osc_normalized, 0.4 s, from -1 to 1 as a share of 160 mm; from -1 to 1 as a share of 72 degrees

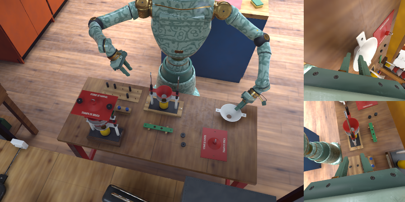R 479 -289 302, 8 52 -85, 99 -15 0, 36. L 521 391 44, 41 -56 -73, 43 -58 69, 24. Base. Camera 1405 -39 1365, -56 -8 -82, -9 100 -3

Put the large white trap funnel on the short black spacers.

[0.000, 0.000, 0.000, 0.000, 0.000, 0.000, 0.34, 0.006, -0.001, -0.004, 0.000, 0.000, 0.000, 0.57, 0.000, 0.000, 0.000]
